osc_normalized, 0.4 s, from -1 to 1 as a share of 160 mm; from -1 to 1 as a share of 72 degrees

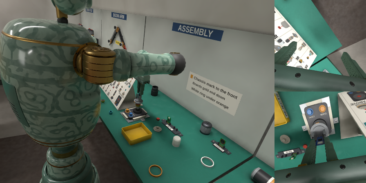R 462 -54 163, 0 0 -100, 27 96 0, 21. L 401 400 180, 0 1 -100, -42 91 1, 110. Base. Camera -241 -685 623, 66 61 -44, 71 -70 8

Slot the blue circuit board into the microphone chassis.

[-0.001, 0.001, -0.027, 0.000, 0.000, 0.000, 0.70, 0.000, 0.000, 0.000, 0.000, 0.000, 0.000, -1.00, 0.000, 0.000, 0.000]
